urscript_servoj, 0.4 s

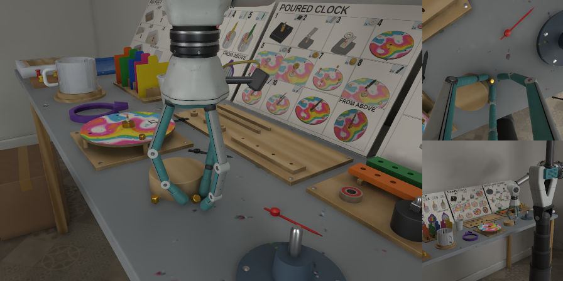R joints 90 45 -119 109 -101 63 38, 408 -159 14, 0 0 -100, -88 -48 0, 25, tips 0 -19 199, 16 10 200, -17 10 199. Torso joints 424. Camera 179 -519 284, 53 75 -39, 82 -58 0
servoj([1.5741, 0.7894, -2.0776, 1.9061, -1.7635, 1.0984, 0.6617])
rq_move(218)
set_thumb([0.000, -0.019, 0.199])
set_index([0.016, 0.010, 0.200])
set_middle([-0.017, 0.010, 0.199])
set_torso([0.424])

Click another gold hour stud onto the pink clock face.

servoj([1.5716, 0.7889, -2.0781, 1.9046, -1.7652, 1.0968, 0.6603])
rq_move(227)
set_thumb([0.000, -0.016, 0.199])
set_index([0.013, 0.007, 0.200])
set_middle([-0.014, 0.008, 0.199])
